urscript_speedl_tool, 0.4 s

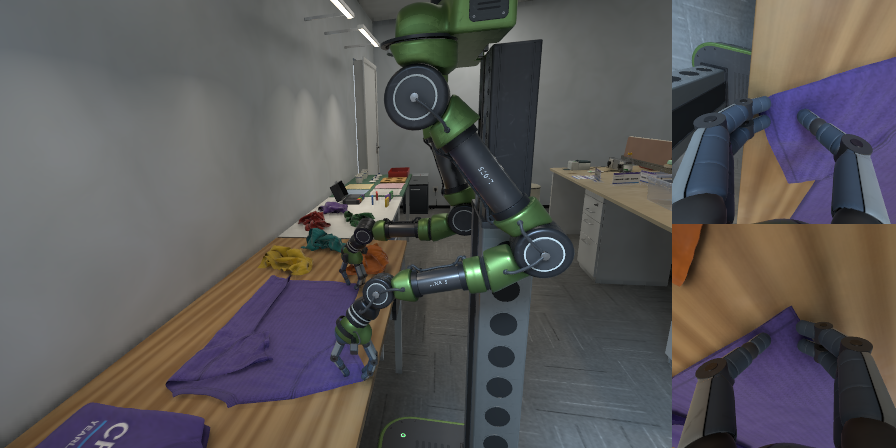R 28 613 1329, -1 100 0, 75 1 -66, 28, tips 0 -23 145, 12 22 146, -12 22 146. L 10 614 807, 0 100 0, -99 0 11, 29, tips 0 23 145, 12 -22 146, -12 -22 146. Base. Camera 1411, -2 27 96, 100 6 0

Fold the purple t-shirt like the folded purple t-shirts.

speedl(in_tool([0.001, -0.016, 0.002, 0.00, 0.00, 0.00]), a=5) # right
rq_move(223) # right
set_thumb([0.000, 0.013, 0.000]) # right
set_index([0.000, -0.016, 0.000]) # right
set_middle([0.000, -0.012, 0.000]) # right
speedl(in_tool([0.001, 0.015, 0.000, 0.00, 0.00, 0.00]), a=5) # left
rq_move(221) # left
set_thumb([0.000, -0.014, 0.002]) # left
set_index([0.000, 0.012, 0.003]) # left
set_middle([0.000, 0.010, 0.002]) # left
set_base([0.000, 0.000, 0.000])
